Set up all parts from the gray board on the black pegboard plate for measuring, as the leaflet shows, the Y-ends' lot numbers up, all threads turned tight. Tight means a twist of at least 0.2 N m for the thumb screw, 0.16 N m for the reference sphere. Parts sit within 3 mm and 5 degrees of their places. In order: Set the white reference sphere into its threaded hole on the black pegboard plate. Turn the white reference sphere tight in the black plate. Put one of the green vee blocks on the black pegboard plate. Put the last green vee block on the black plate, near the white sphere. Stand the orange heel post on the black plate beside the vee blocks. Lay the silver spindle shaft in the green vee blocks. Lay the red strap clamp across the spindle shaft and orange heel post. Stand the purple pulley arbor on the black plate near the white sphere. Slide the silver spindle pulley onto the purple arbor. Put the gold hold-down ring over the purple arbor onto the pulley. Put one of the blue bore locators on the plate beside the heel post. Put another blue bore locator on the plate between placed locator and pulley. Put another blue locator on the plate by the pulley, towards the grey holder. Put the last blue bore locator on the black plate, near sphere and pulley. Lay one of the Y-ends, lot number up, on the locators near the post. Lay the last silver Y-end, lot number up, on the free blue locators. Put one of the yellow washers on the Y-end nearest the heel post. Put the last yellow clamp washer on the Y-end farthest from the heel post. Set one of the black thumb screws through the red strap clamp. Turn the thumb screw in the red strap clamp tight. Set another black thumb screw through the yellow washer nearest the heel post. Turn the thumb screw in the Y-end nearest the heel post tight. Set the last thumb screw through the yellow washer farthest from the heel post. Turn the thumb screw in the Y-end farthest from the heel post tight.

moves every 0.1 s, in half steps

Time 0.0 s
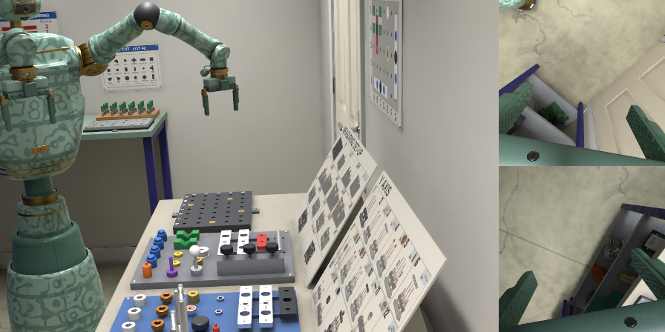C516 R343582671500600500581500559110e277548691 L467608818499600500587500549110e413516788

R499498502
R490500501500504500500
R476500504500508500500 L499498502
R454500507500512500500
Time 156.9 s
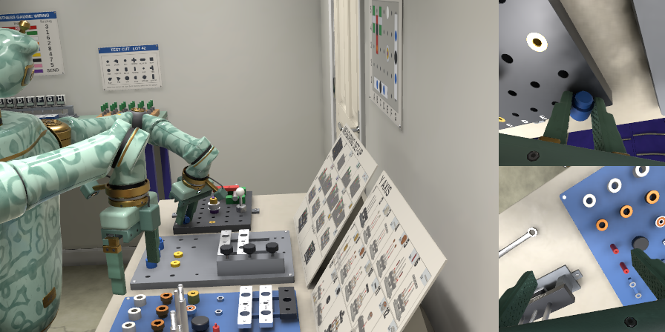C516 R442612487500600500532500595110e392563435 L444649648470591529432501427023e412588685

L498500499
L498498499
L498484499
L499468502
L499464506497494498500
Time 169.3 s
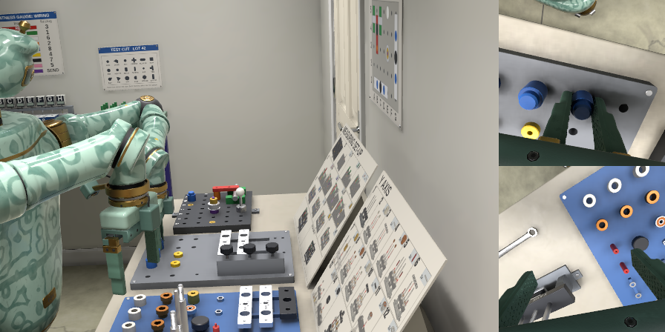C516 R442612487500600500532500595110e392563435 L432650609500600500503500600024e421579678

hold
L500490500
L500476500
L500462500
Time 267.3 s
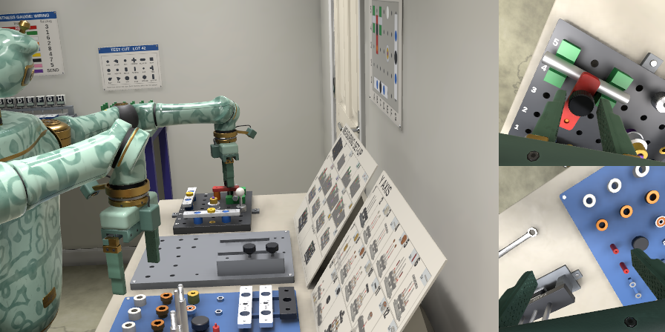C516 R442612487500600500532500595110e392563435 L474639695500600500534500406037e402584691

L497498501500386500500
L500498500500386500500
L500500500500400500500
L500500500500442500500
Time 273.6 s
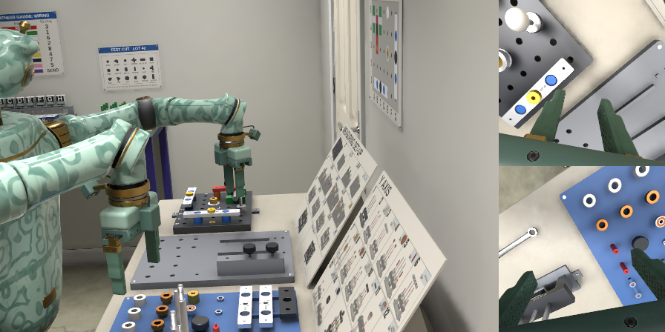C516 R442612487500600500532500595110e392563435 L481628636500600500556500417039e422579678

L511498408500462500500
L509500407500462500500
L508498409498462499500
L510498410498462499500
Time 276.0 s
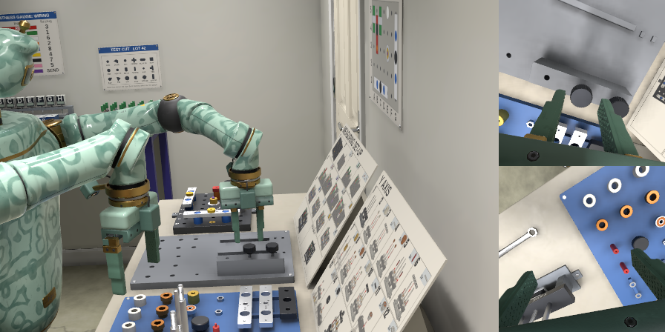C516 R442612487500600500532500595110e392563435 L488633568500600500600500509039e447571628

L498510499
L497522498
L498526499
L500522500
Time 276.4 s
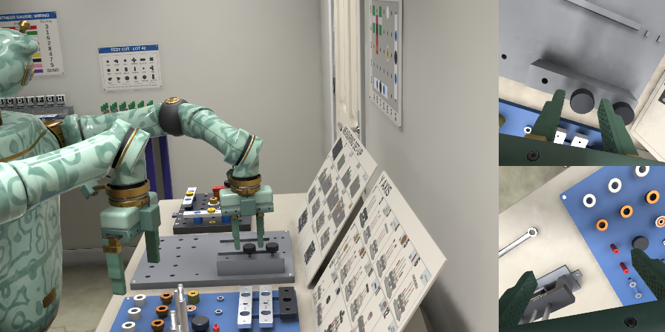C516 R442612487500600500532500595110e392563435 L488637568500600500600500509039e447573627

L498512499
L497504501
hold
hold
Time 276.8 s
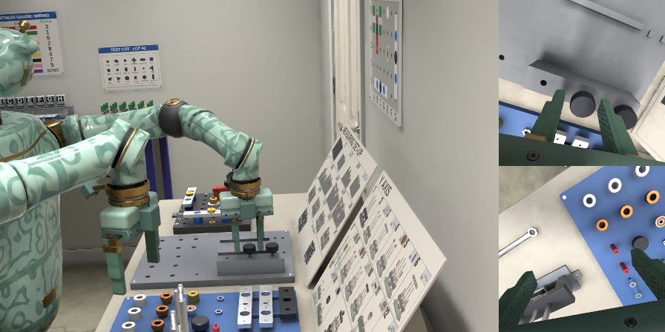C516 R442612487500600500532500595110e392563435 L488638568500600500600500509039e448574627

L500498500501500498461
hold
hold
hold
L499496502
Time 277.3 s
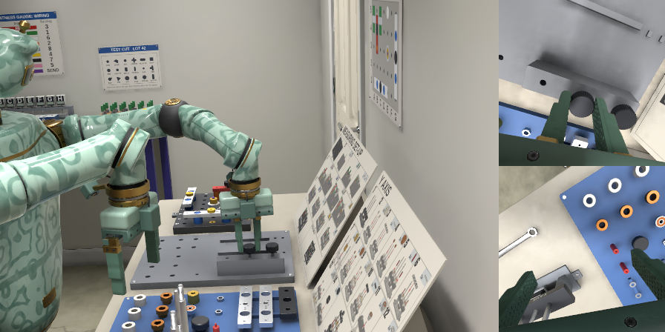C516 R442612487500600500532500595110e392563435 L488638568501600501600499509026e448574627

L499484502
L498470499
L498460499
L498454499e495472501
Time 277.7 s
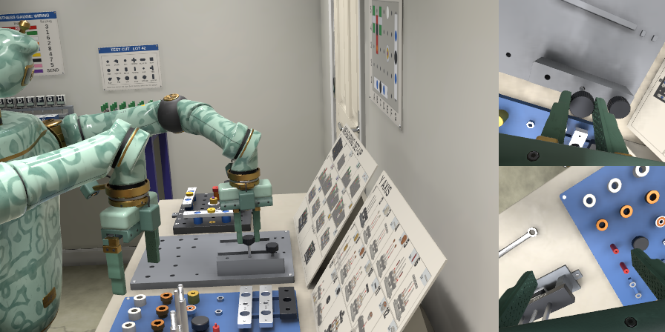C516 R442612487500600500532500595110e392563435 L488632568501600500600499509026e447571627

L499450502e494466499
L498450503499498502500
L491458518499488502500
L485472537500476500500
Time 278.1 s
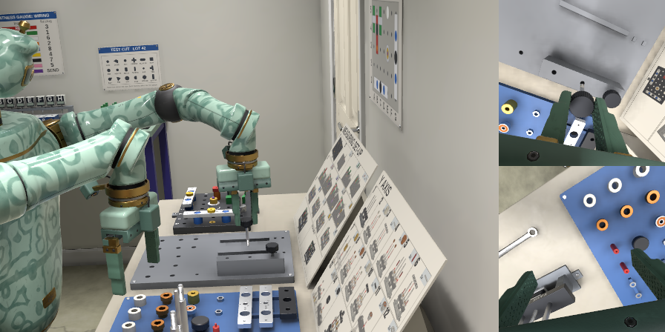C516 R442612487500600500532500595110e392563435 L487623570501600500599499515026e446564629

L481484551500468500500
L479494558500464500500
L477498558500464500500
L477500558501464503500
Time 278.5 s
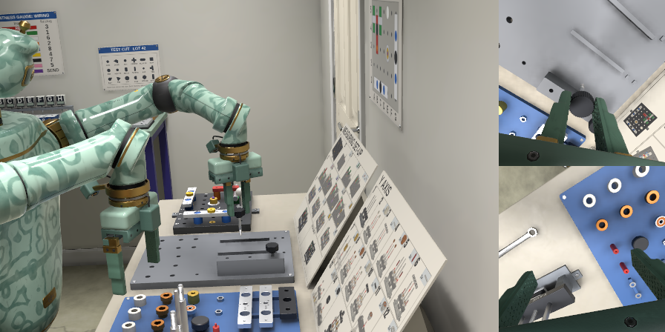C516 R442612487500600500532500595110e392563435 L483621582501600500592499540026e442561641

L477498558501462503500
L478498559500462500500
L478498559500462500500
L477500558500464500500
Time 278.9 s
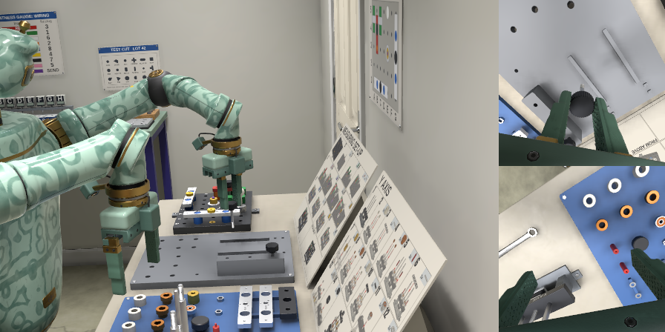C516 R442612487500600500532500595110e392563435 L478621595501600500577500564026e437559653

L478500557502464501500
L478498557502462501500
L478498557499462502500
L478498559499464502500
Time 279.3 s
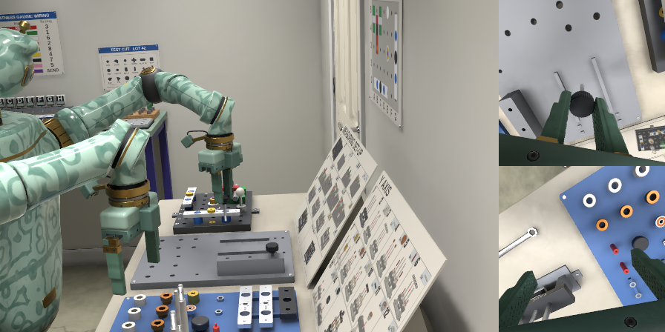C516 R442612487500600500532500595110e392563435 L474621606501600500559500581026e430558663

L478500559500464500500
L477500558502462501500
L477498558502462501500e460496539
L478498557500464500500e461502537
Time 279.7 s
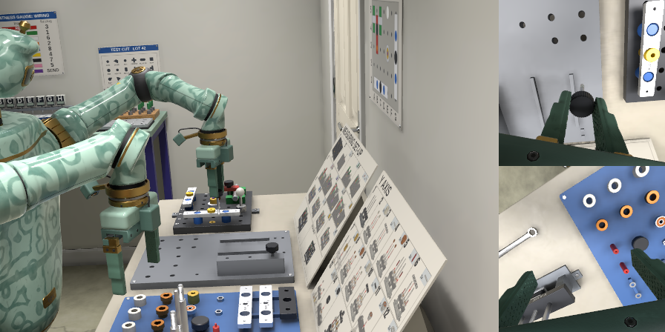C516 R442612487500600500532500595110e392563435 L470622618500600500535500594026e422558672

L478498557500464500500e461518542
L478498557502462501500e461524542
L478500557502462501500
L478500557500464500500
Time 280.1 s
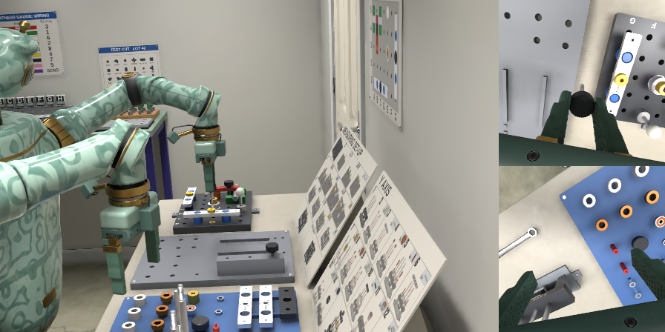C516 R442612487500600500532500595110e392563435 L465621631501600500508500600026e413562681

L478500559500464500500e457534537
L479498558500464500500
L478500557502462501500
L478498557502462501500
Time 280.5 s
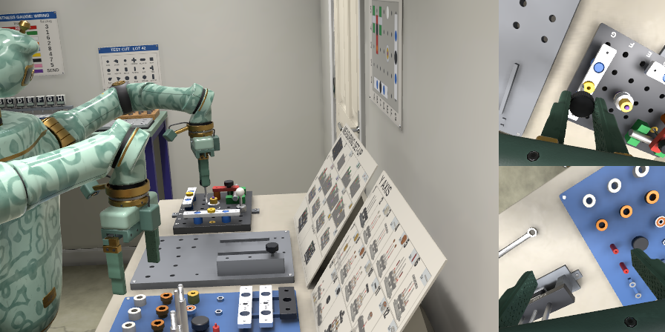C516 R442612487500600500532500595110e392563435 L460622645501600500476500597026e404569688

L478498557500464500500
L478500557500464500500
L478500557502462501500
L479498558502462501500
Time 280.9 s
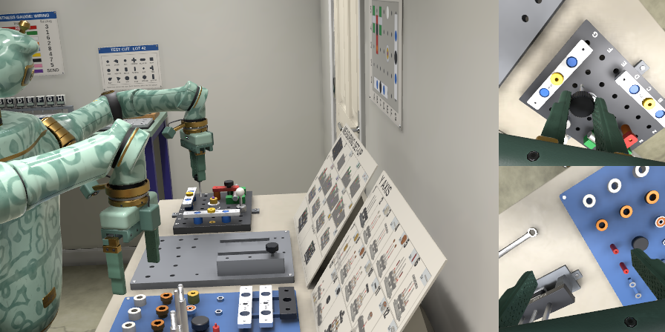C516 R442612487500600500532500595110e392563435 L456622655501600500454500589026e395576693

L479498558500464500500
L479500558500464500500
L478500557502462501500
L478498557502462501500
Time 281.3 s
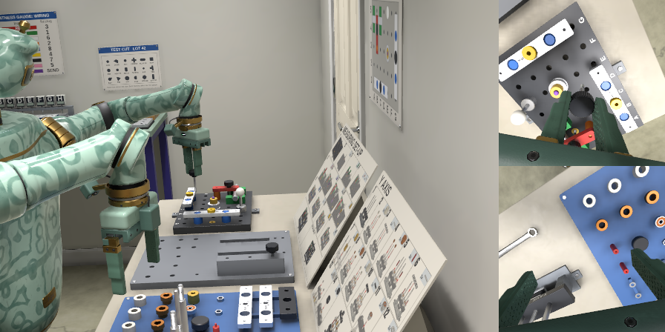C516 R442612487500600500532500595110e392563435 L451622669501600500429500570026e387583696

L479498558500464500500
L478500559500464500500
L479502558502464501500
L480506553502462501500
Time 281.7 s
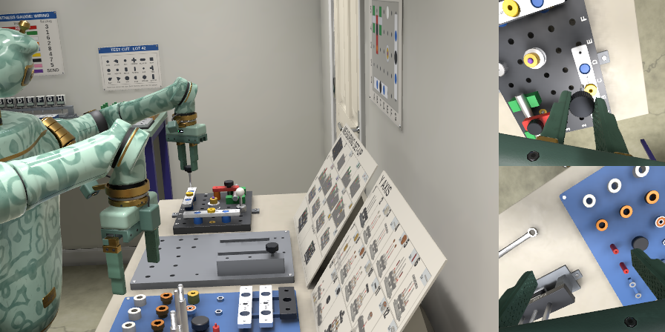C516 R442612487500600500532500595110e392563435 L447622682501600500412500548026e380589697

L483518539502462501500
L491526523502466501500
L497520510500478500500
hold
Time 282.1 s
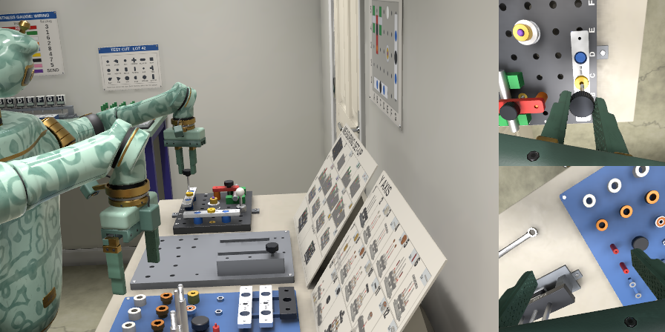C516 R442612487500600500532500595110e392563435 L445626686500600500404500529026e377592697

hold
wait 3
L499498497
hold
hold
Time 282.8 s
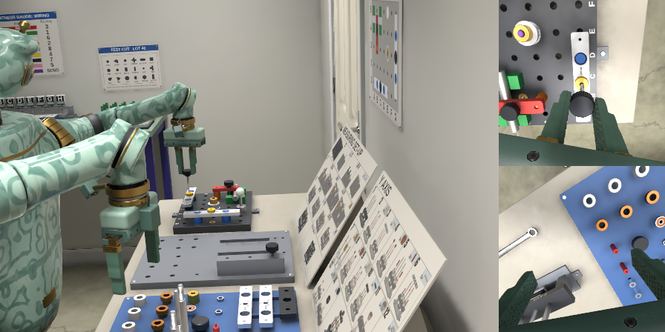C516 R442612487500600500532500595110e392563435 L445626686500600500404500529026e377592697

L500498500
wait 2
L499504502
L499508502501500498500
L499508502
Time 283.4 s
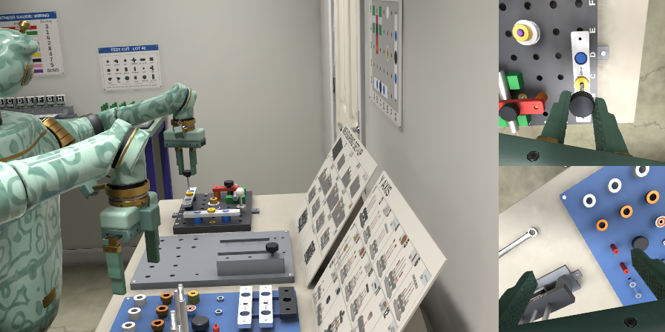C516 R442612487500600500532500595110e392563435 L445627686501600501404500529026e376592697

L500504500
hold
L499500502
hold
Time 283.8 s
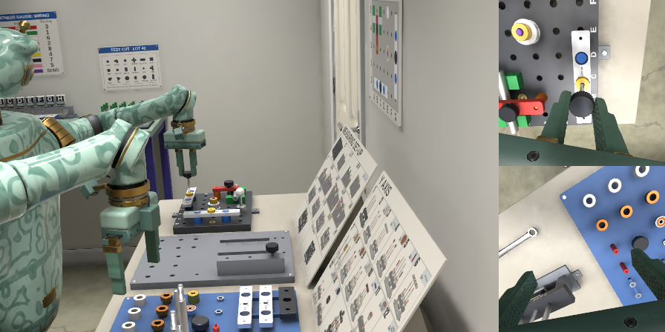C516 R442612487500600500532500595110e392563435 L445628687501600501404501529026e376592697

L497500501
L498502499
L501504498
L500506500
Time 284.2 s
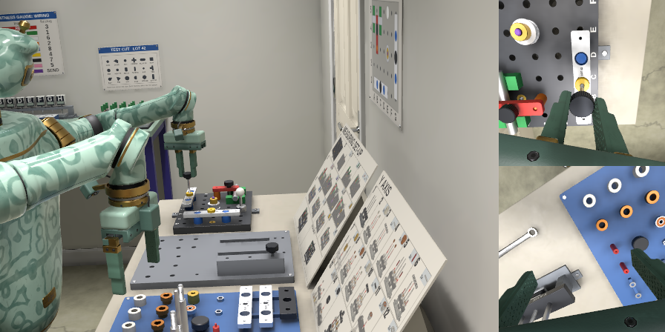C516 R442612487500600500532500595110e392563435 L445628686501600501404501529026e376592697

L500506500
L498504499
hold
hold
hold
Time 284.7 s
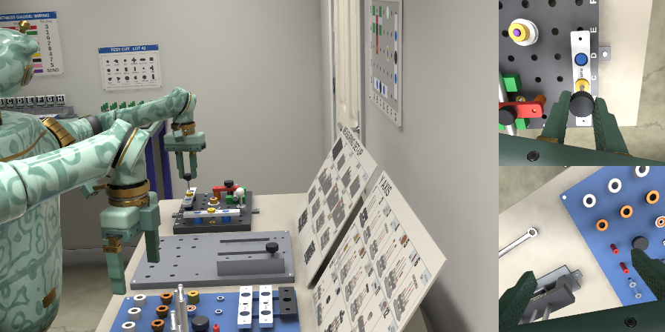C516 R442612487500600500532500595110e392563435 L445629686501600501404501529026e376593697

L500512500
L500526500
L498534499
L498532499
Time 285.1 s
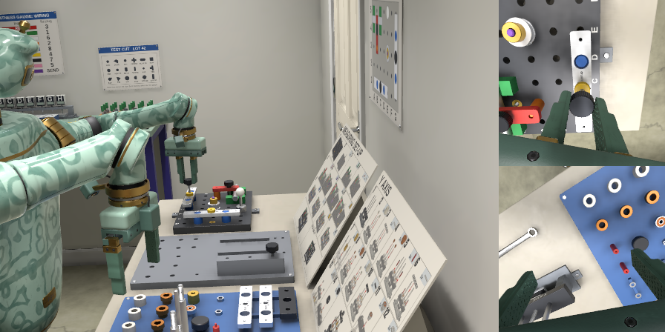C516 R442612487500600500532500595110e392563435 L446634686501600501404500529026e375594697

L499520497
L499508497
L500502500
L499500502
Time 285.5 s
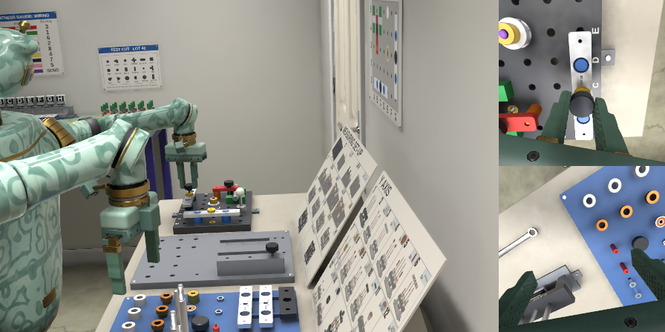C516 R442612487500600500532500595110e392563435 L446637686501600501404501529026e374594697

L499500502
L497500501
L498502499
L498504499
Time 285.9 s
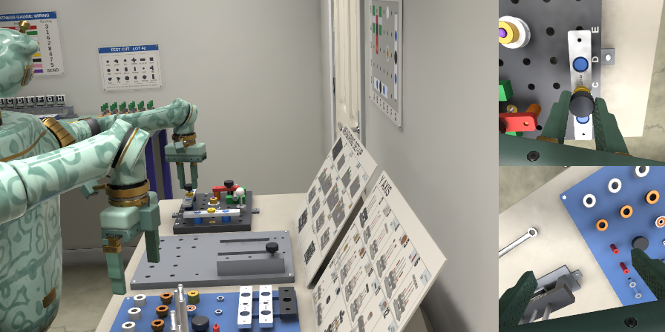C516 R442612487500600500532500595110e392563435 L445637686501600501404501529026e374594697

L500504500
L500504500
hold
hold
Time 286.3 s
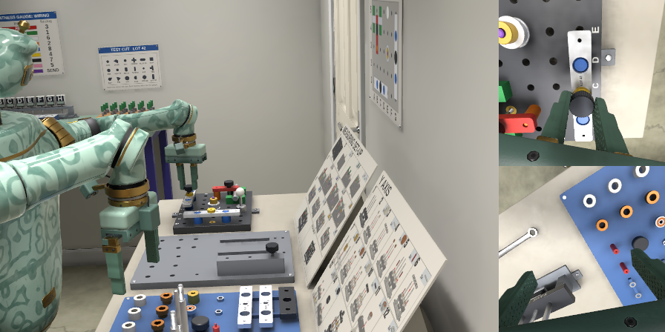C516 R442612487500600500532500595110e392563435 L445638686501600501404501529026e374594697

L500502500500542500500
L500502500500586500500
L500502500500604500500
L500502500502606501500
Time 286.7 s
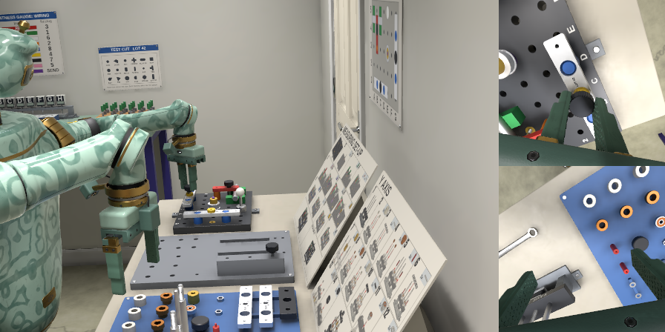C516 R442612487500600500532500595110e392563435 L445638686501600500423500564026e374594697

L500502500502608501500
L501502498500608500500
L501502498500608500500
L501502498500608500500
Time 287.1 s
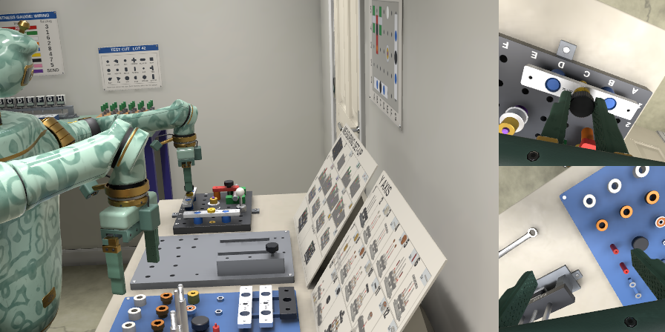C516 R442612487500600500532500595110e392563435 L445638686501600501490499599026e374594697

L501502498500608500500
L501502498500606500500
L501502498500606500500
L499502497500608500500
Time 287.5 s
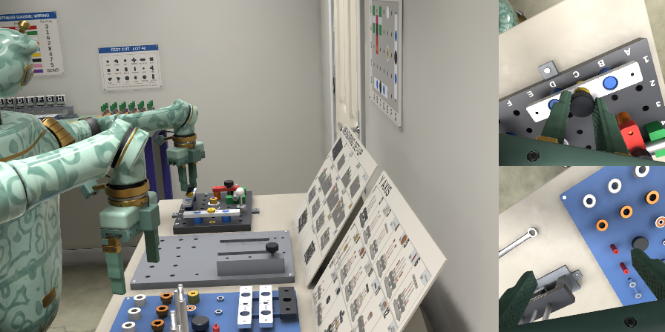C516 R442612487500600500532500595110e392563435 L445638687500600501570499571026e374594697

L499502497500608500500
L499502497500606500500
L499502497500606500500
L499502497500608500500
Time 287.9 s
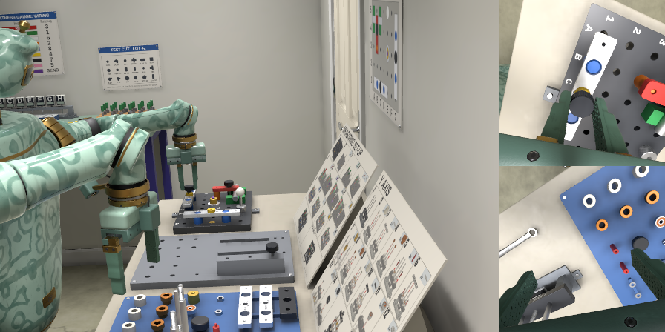C516 R442612487500600500532500595110e392563435 L445638687500600501600500502026e375594697

L499502497500608500500
L499502497500608500500
L499502497500608500500
L499502497500608500500
